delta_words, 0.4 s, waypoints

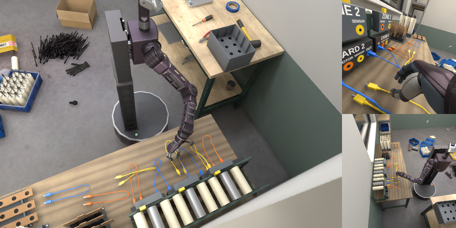R 130 1402 485, 17 90 -41, -92 0 -39, 21, tips 13 22 104, 20 57 105, 5 56 105, -8 34 56, -18 33 50. Base. Camera 2232, 7 87 49, 100 -8 0

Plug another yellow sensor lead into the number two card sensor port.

R right 12 down 24 near 29 tipaway 1 ccw 4 close 1t499500500m501500500r500499500l500500500 B500500500
